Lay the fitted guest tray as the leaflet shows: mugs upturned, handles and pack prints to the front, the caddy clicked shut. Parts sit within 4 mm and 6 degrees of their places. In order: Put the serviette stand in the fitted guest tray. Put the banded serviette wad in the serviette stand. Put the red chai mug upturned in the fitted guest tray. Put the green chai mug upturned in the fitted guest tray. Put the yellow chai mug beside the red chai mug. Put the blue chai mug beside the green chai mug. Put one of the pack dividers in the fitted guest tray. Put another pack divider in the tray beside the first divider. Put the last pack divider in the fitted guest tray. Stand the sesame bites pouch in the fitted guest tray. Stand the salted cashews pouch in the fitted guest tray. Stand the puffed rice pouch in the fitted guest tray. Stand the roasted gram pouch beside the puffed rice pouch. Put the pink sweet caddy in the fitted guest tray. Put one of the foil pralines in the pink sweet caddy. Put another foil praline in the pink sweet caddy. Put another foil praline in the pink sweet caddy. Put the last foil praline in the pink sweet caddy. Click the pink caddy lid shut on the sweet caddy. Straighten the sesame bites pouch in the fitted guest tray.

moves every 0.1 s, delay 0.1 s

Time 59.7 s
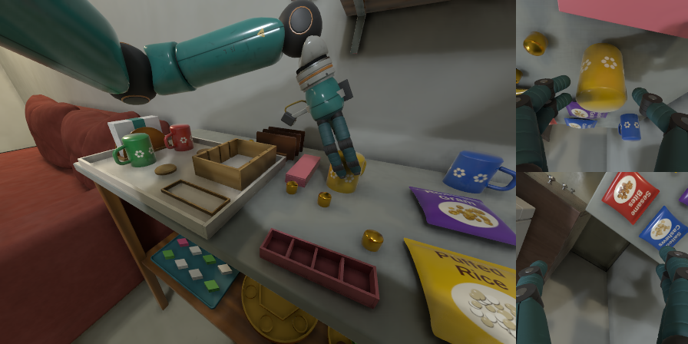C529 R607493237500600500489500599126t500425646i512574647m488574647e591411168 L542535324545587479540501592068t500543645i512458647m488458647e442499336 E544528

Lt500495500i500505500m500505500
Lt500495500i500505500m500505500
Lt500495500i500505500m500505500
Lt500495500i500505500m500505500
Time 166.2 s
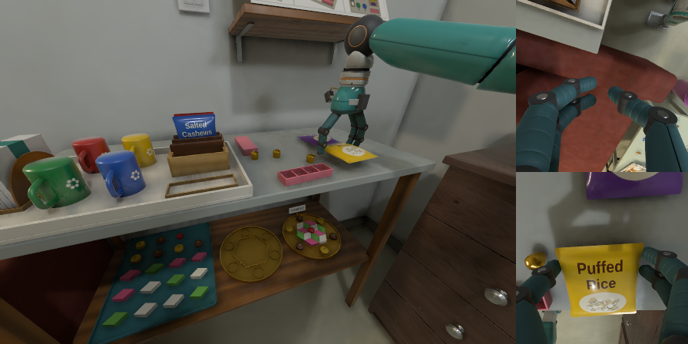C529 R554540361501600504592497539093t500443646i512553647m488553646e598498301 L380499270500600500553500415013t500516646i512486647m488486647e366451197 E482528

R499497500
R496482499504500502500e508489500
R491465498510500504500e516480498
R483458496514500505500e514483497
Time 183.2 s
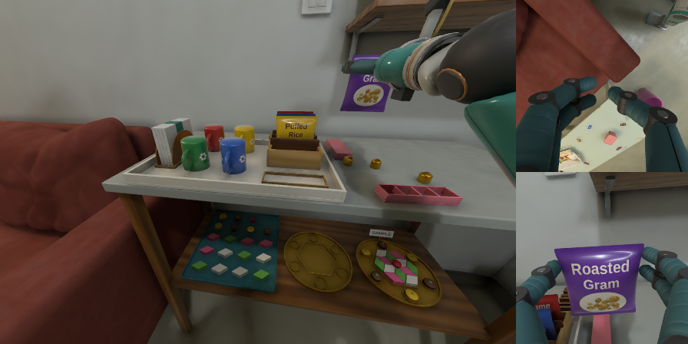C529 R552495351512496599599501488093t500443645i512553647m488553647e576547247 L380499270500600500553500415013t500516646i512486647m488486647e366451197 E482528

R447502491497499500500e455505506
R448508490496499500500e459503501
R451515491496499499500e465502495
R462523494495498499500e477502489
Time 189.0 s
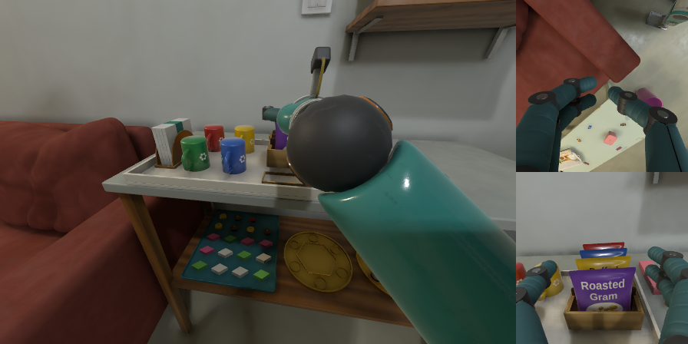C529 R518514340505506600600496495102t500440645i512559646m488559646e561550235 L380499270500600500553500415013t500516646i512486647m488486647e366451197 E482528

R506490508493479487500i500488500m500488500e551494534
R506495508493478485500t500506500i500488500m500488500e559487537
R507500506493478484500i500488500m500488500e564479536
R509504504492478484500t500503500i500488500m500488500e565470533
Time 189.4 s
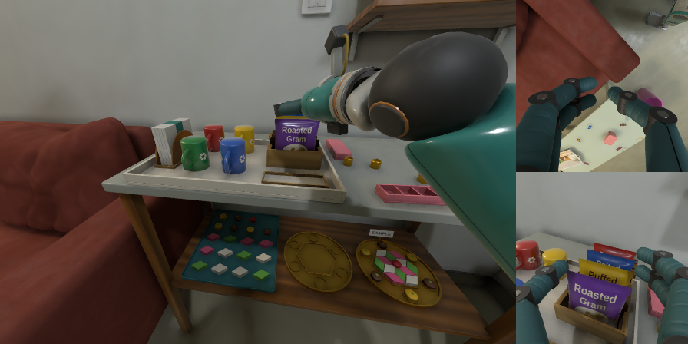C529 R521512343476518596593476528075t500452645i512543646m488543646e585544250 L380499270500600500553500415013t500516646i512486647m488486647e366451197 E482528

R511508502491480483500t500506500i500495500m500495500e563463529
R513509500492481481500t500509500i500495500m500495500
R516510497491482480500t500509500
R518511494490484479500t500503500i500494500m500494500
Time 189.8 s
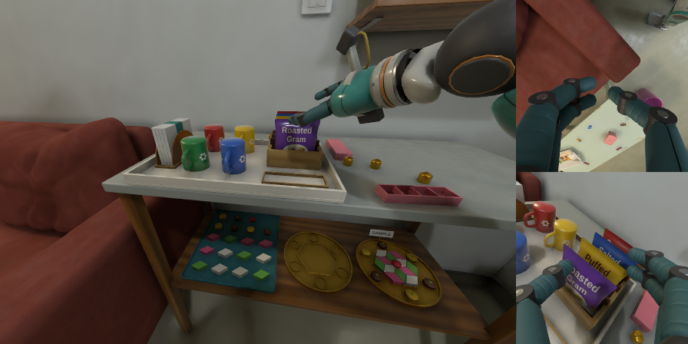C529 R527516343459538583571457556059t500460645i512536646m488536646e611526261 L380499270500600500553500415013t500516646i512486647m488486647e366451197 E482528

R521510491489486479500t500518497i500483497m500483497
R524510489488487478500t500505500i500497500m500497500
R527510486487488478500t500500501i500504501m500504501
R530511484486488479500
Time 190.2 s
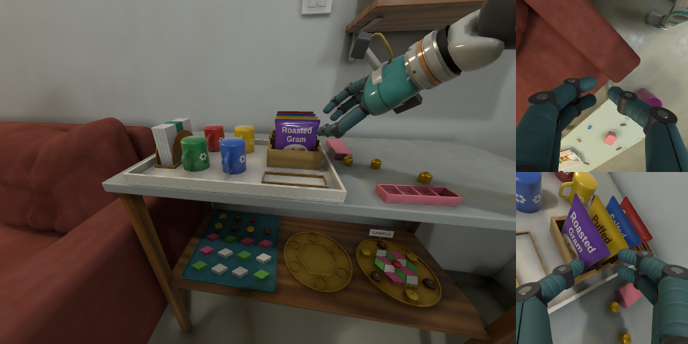C529 R538521338461565566543449575045t500468645i512530646m488530646e627502267 L380499270500600500553500415013t500516646i512486647m488486647e366451197 E482528

R532511482484489480500
R534511480483491480500i500502500m500502500
R535510479481493481500
R536509477479494482500
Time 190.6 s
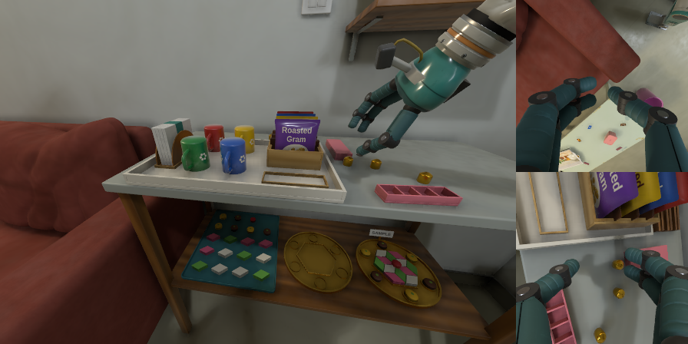C529 R554526329476588542517462591053t500464646i512535647m488534647e633481267 L380499270500600500553500415013t500516646i512486647m488486647e366451197 E482528

R536509475478495483500
R533511474477497485500
R527513476478500488500
R520514480481501491500
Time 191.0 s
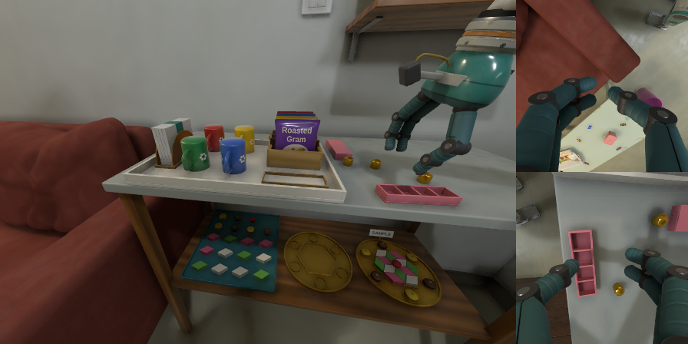C529 R568531317495599510507491599054t500464646i512535647m488535647e633469269 L380499270500600500553500415013t500516646i512486647m488486647e366451197 E482528

R511509488488501495500
hold
hold
hold
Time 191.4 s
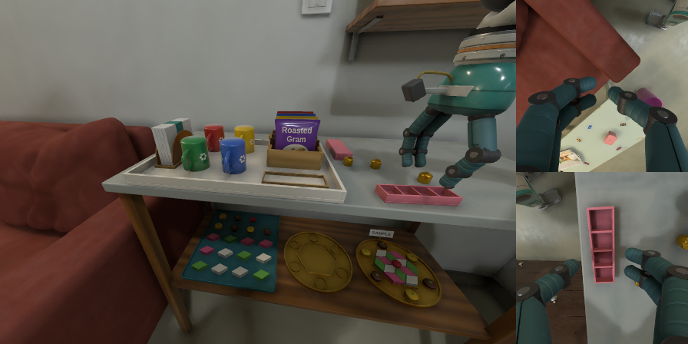C529 R571533314499600499508501600054t500464646i512535647m488535647e632468271 L380499270500600500553500415013t500516646i512486647m488486647e366451197 E482528

R499512500
R499523500
R500525501
R500521501
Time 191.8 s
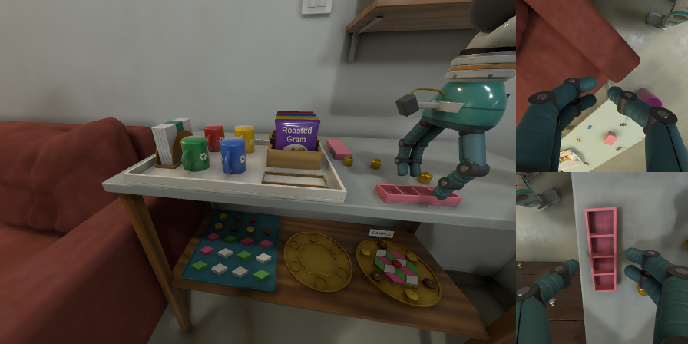C529 R571541314500600499508501600054t500464646i512535647m488535647e632472271 L380499270500600500553500415013t500516646i512486647m488486647e366451197 E482528

R500512500
hold
hold
hold
Rt500506500i500495500m500495500
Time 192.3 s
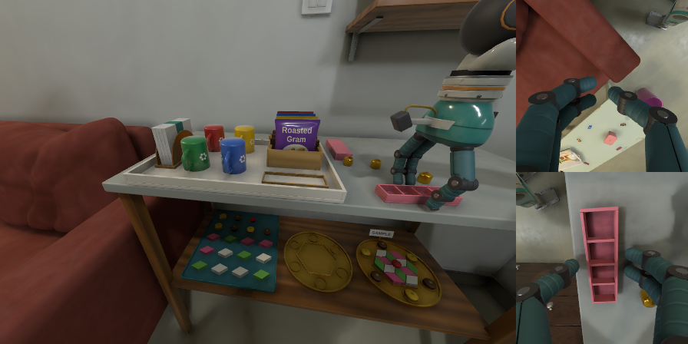C529 R571544314500600499508501600054t500464646i512535647m488535647e632474271 L380499270500600500553500415013t500516646i512486647m488486647e366451197 E482528

hold
Rt500506500i500495500m500494500
Rt500506500i500494500m500494500
Rt500506500i500494500m500494500
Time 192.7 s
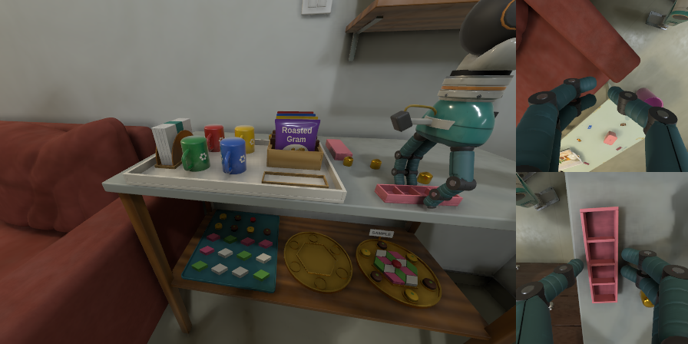C529 R571544314500600499508501600041t500471646i512529647m488529647e632474271 L380499270500600500553500415013t500516646i512486647m488486647e366451197 E482528

Rt500506500i500494500m500494500
Rt500506500i500494500m500494500
Rt500501500i500498500m500499500
Rt500505498i500497499m500497499
Rt500508497i500495498m500494498
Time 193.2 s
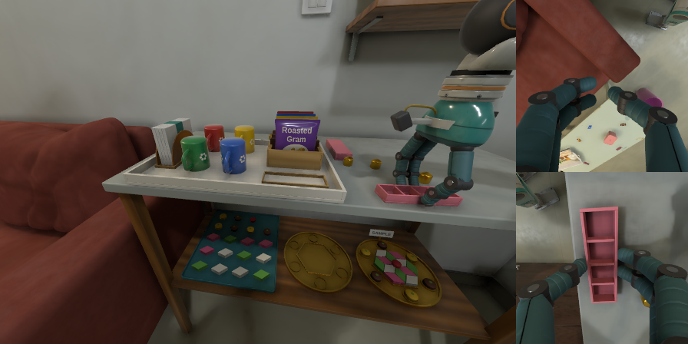C529 R571544314500600499508501600034t500474646i512525647m488525647e632474271 L380499270500600500553500415013t500516646i512486647m488486647e366451197 E482528

Rt500511496i500493497m500492497
Rt500510497
R499494500i500493498
R498484500
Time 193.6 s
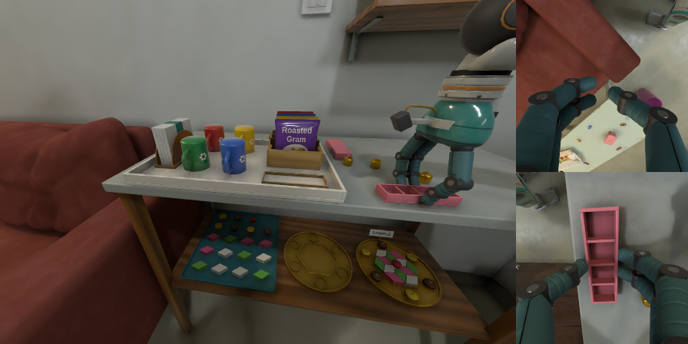C529 R571544314500600499508501600032t500476645i512525646m488524646e632474271 L380499270500600500553500415013t500516646i512486647m488486647e366451197 E482528

R490476502
R477473505500501500500
R466475508
R459482510500502500500
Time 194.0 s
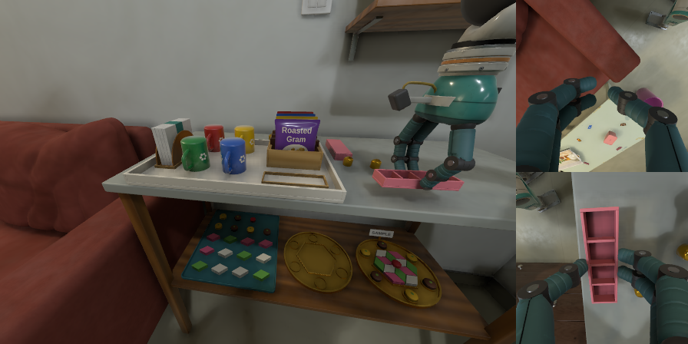C529 R564534315499600499509501600032t500476645i512525646m488524646e628475279 L380499270500600500553500415013t500516646i512486647m488486647e366451197 E482528

R455488510
R452492511501502500500e462519540
R451496511e461506539
R452500511500502500500e461501535
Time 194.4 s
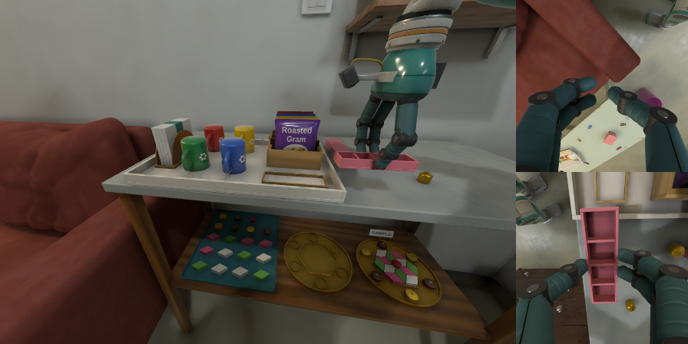C529 R544529319500600500511500599032t500476645i512525646m488524646e612483296 L380499270500600500553500415013t500516646i512486647m488486647e366451197 E482528

R453504511500502501500e459504530
R454507511e459511524
R460514510500501501500e462516518
R470520508
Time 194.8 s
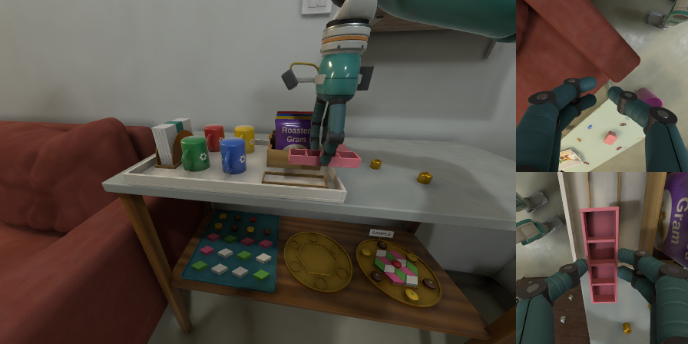C529 R524531324500600499513501599032t500476645i512525646m488524646e594487307 L380499270500600500553500415013t500516646i512486647m488486647e366451197 E482528

R483517505500501500500
R493509502
hold
hold
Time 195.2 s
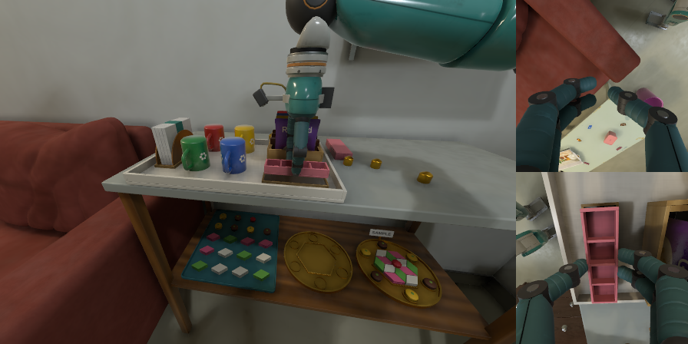C529 R517537326501600499514501599032t500476645i512525646m488524646e589490309 L380499270500600500553500415013t500516646i512486647m488486647e366451197 E482528

hold
hold
R501504500
R501508500501499500500
R500509500
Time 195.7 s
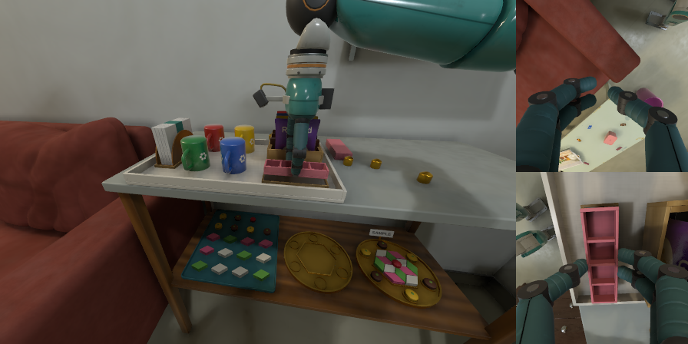C529 R518538326501600500514500599032t500476645i512525646m488524646e590491308 L380499270500600500553500415013t500516646i512486647m488486647e366451197 E482528

R500507500
R500506500
R500506500
hold
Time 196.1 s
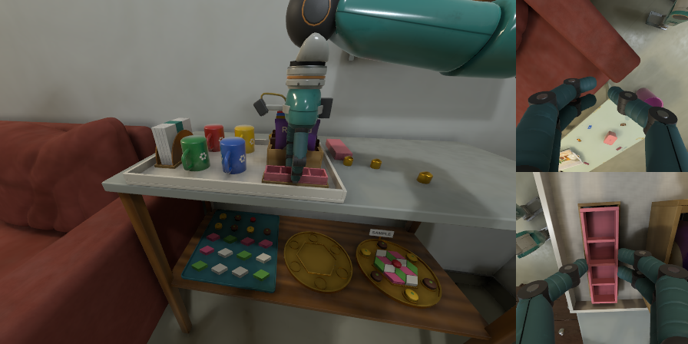C529 R518541326501600500513500599032t500476645i512525646m488524646e590492308 L380499270500600500553500415013t500516646i512486647m488486647e366451197 E482528

hold
R500500500
hold
Rt500507498i500495499m500494499
Rt500502500i500498500m500498500
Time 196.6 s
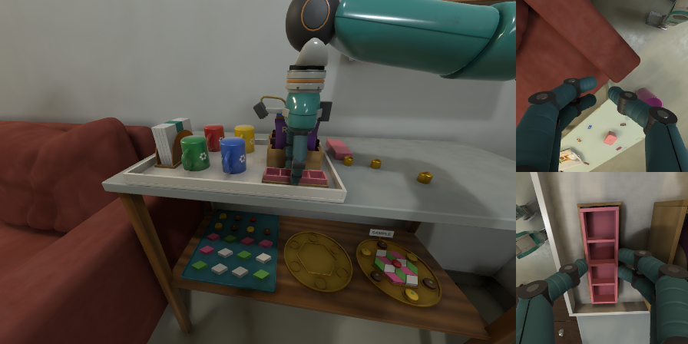C529 R518542326501600500513500599032t500476645i512525646m488525646e590493308 L380499270500600500553500415013t500516646i512486647m488486647e366451197 E482528

Rt500499500i500501500m500501500
Rt500498500i500502500m500502500
Rt500497500i500503500m500503500
Rt500496500i500504500m500504500
Rt500495500
hold
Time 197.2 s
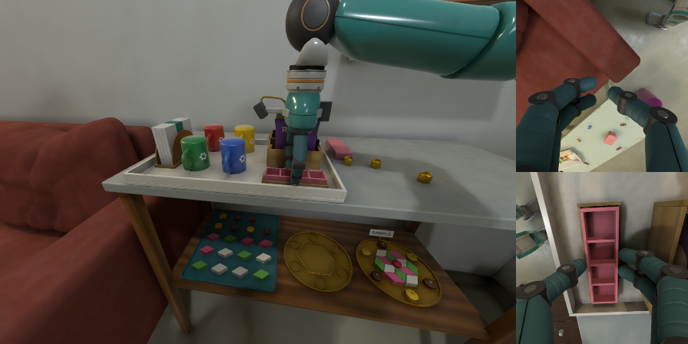C529 R518542326501600500513500599040t500472646i512529647m488529647e590493308 L380499270500600500553500415013t500516646i512486647m488486647e366451197 E482528

hold
hold
R500498500
R500488500
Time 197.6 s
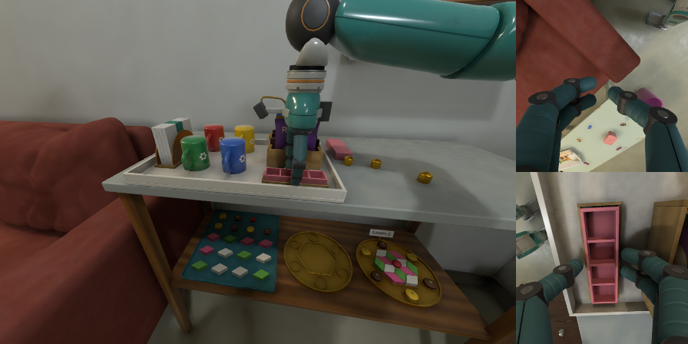C529 R518542326501600500513500599044t500469646i512530647m488530647e590492308 L380499270500600500553500415013t500516646i512486647m488486647e366451197 E482528

R500479500
R500484500
hold
hold
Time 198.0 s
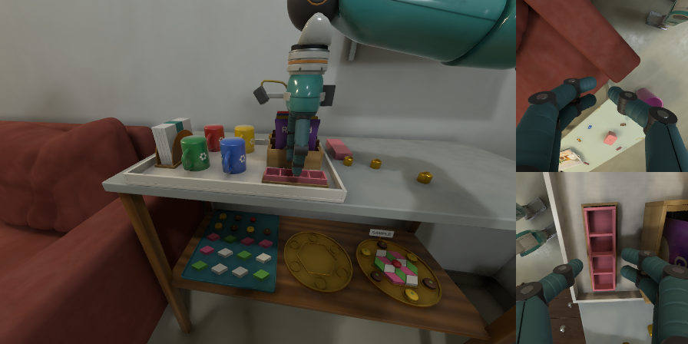C529 R518536326501600500513500599044t500469646i512530647m488530647e590490309 L380499270500600500553500415013t500516646i512486647m488486647e366451197 E482528

hold
R507486499502498501500t500506500i500495500m500494500
R516473499504497502500
R529472502504496502500i500495500
R539479505503497501500t500505499i500496499m500496499
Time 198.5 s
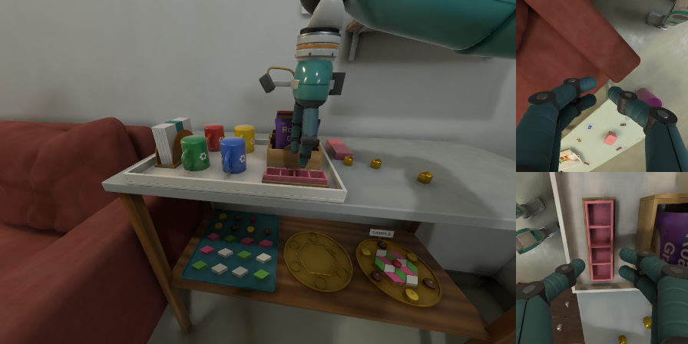C529 R522528326498600504510496599035t500474646i512526647m488525647e597484306 L380499270500600500553500415013t500516646i512486647m488486647e366451197 E482528

R544486508501498501500t500501500i500498500m500499500
R546491510500498500500
R545495513500498500500t500499500
R544498516500498499500
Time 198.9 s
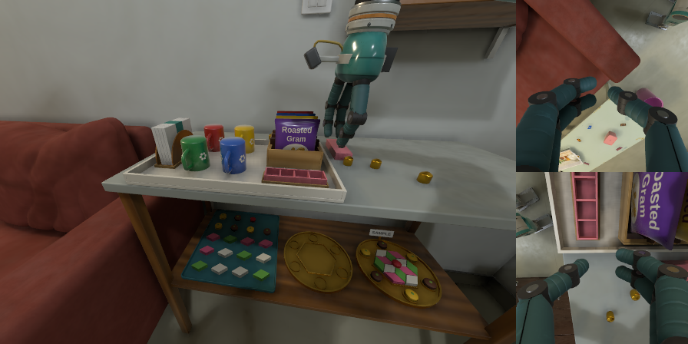C529 R542523330497600506507494600032t500475646i512524647m488524647e614475296 L380499270500600500553500415013t500516646i512486647m488486647e366451197 E482528

R543502519499498499500
R542506520498499499500e516483483
R541511521498500499500
R538515521497500499500
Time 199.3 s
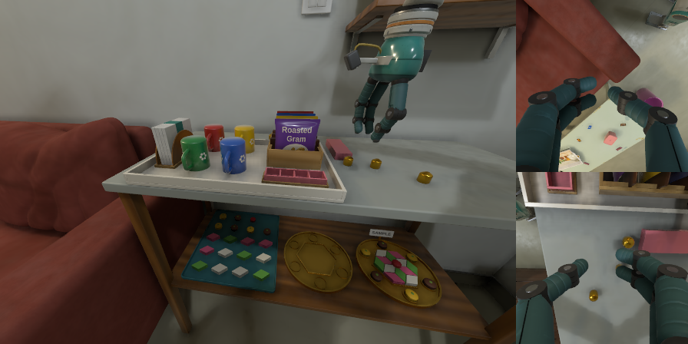C529 R561524338497600504505496600032t500475645i512524647m488524647e621468288 L380499270500600500553500415013t500516646i512486647m488486647e366451197 E482528

R528520518497500498500
R517521515498500498500
R508514508499500499500
hold
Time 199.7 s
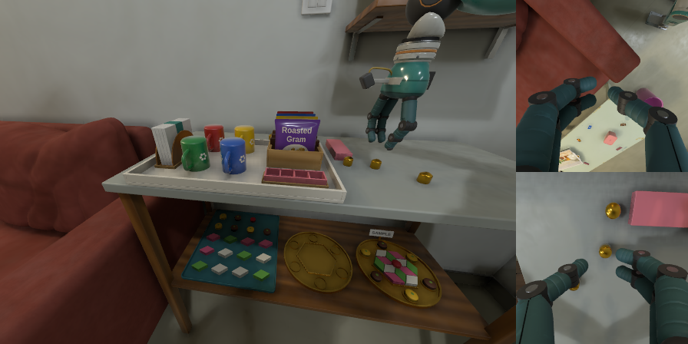C529 R571533345499600500505500600032t500475645i512524647m488524647e621471288 L380499270500600500553500415013t500516646i512486647m488486647e366451197 E482528

R500500500
hold
R500502500
R500511500
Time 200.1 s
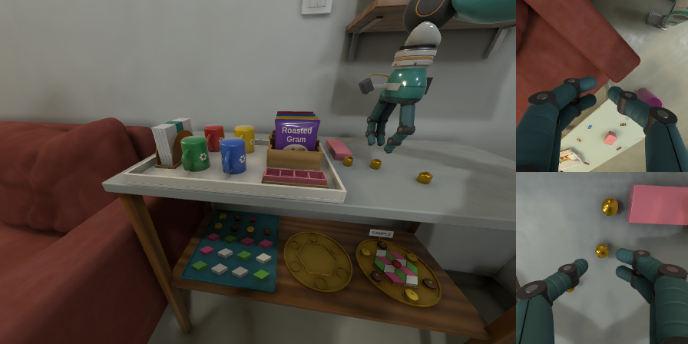C529 R572533346499600500505500600032t500475645i512524647m488524647e621471288 L380499270500600500553500415013t500516646i512486647m488486647e366451197 E482528

R500521500
R500524500
R501521500
R501512500
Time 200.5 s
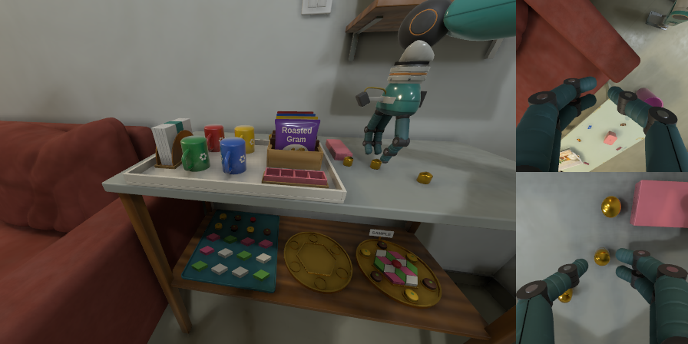C529 R572541346499600500505500600032t500475645i512524647m488524647e620476288 L380499270500600500553500415013t500516646i512486647m488486647e366451197 E482528

R500504499
hold
hold
Rt500504500i500496500m500495500
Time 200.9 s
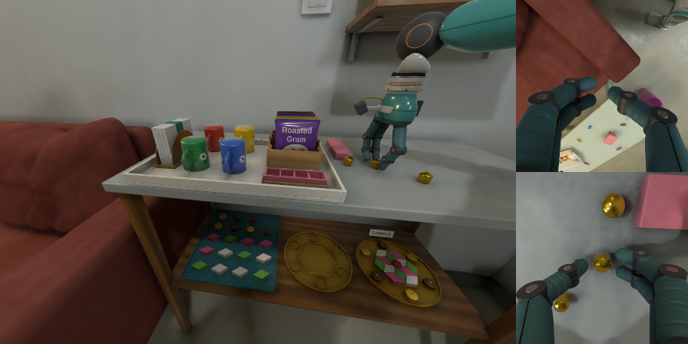C529 R572543345499600500505500600032t500475645i512524647m488524647e621476288 L380499270500600500553500415013t500516646i512486647m488486647e366451197 E482528

Rt500505500i500495500
Rt500505500i500495500m500495500
Rt500505500i500495500m500495500
Rt500505500i500495500m500495500
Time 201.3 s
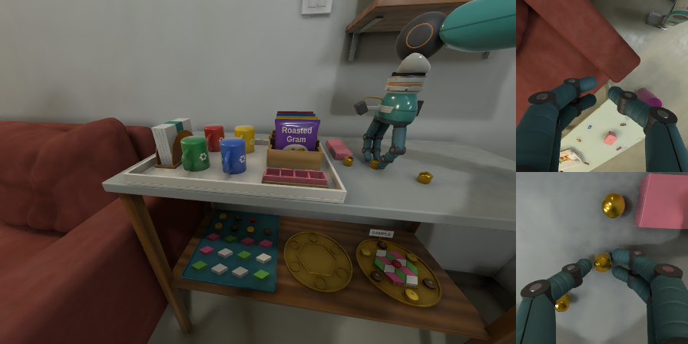C529 R572543345499600500505500600021t500481645i512519647m488519647e621476288 L380499270500600500553500415013t500516646i512486647m488486647e366451197 E482528

Rt500505500i500495500m500495500
Rt500505500i500495500m500494500
Rt500499500i500495500m500499500
Rt500502499i500498499m500498499
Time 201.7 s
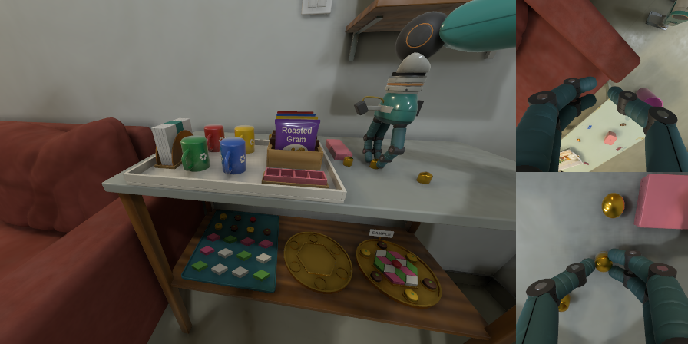C529 R572543345499600500505500600014t500483646i512515647m488515647e621476288 L380499270500600500553500415013t500516646i512486647m488486647e366451197 E482528

Rt500506497i500497498m500496498
R500498500t500507498i500498499
R499488500t500505498m500497499
R495477498
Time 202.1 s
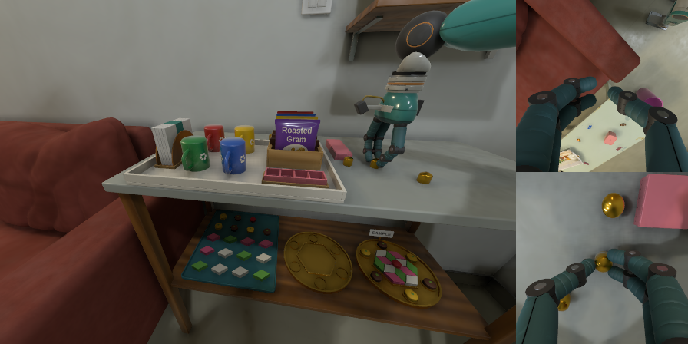C529 R572541345499600500505500600013t500484645i512515647m488515647e621475288 L380499270500600500553500415013t500516646i512486647m488486647e366451197 E482528

R483470492500501500500t500504499
R471469487500502500500i500496499
R462475482499502500500m500496499
R456483479499503500500
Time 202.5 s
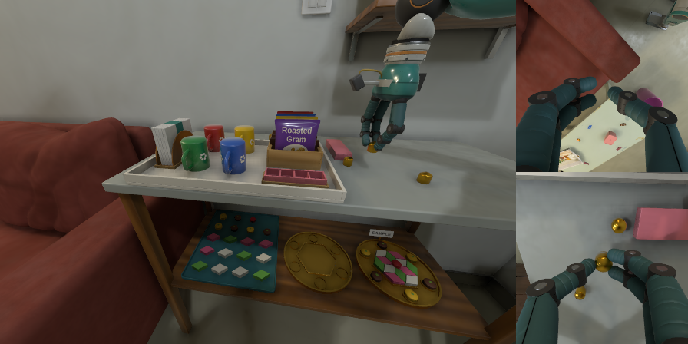C529 R560529340499600500507500600013t500484646i512514647m488515647e618473292 L380499270500600500553500415013t500516646i512486647m488486647e366451197 E482528

R454491478500503500500t500505498
R452496477500503500500
R453503477500503500500
R455509479i500496498e472517519
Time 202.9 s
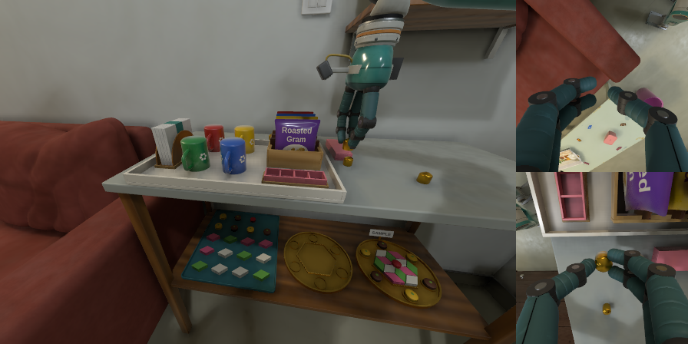C529 R540527330500600500512500599013t500484645i512514647m488515647e608480300 L380499270500600500553500415013t500516646i512486647m488486647e366451197 E482528

R464517483499502501500
R475522488
R488516494
Rt500505498m500495498
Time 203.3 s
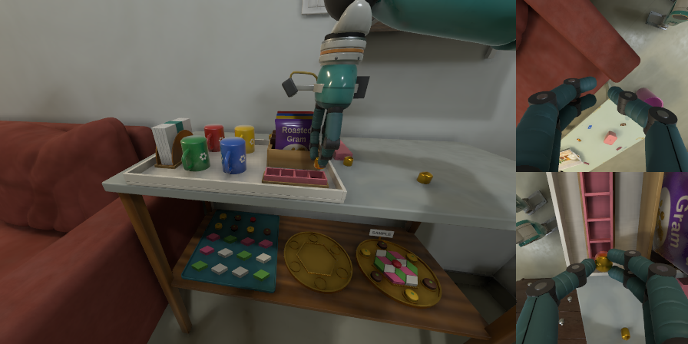C529 R528534324500600499513501599013t500484645i512514646m488515647e600486304 L380499270500600500553500415013t500516646i512486647m488486647e366451197 E482528

R500500500
hold
R500501500
R500504499
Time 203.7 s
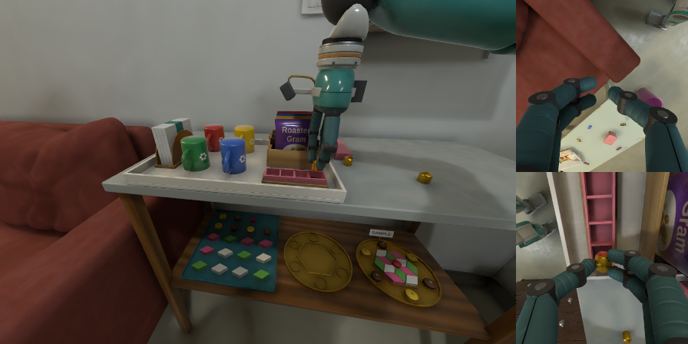C529 R528534324500600499513501599013t500484645i512514646m488514647e600487304 L380499270500600500553500415013t500516646i512486647m488486647e366451197 E482528

R500507499
R500508499
R500507500
R500506500
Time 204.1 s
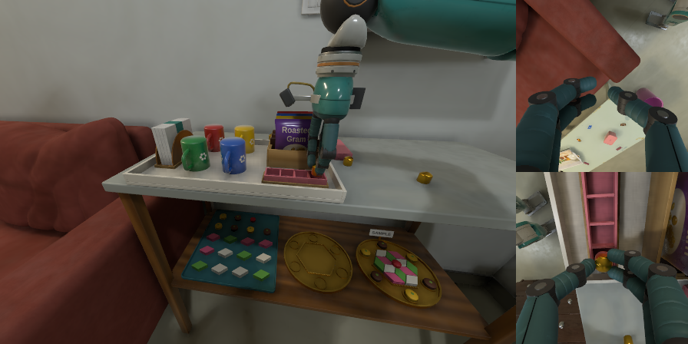C529 R528537324500600499513501599013t500484645i512514646m488514647e600488303 L380499270500600500553500415013t500516646i512486647m488486647e366451197 E482528

R500505500
R500503500
hold
hold
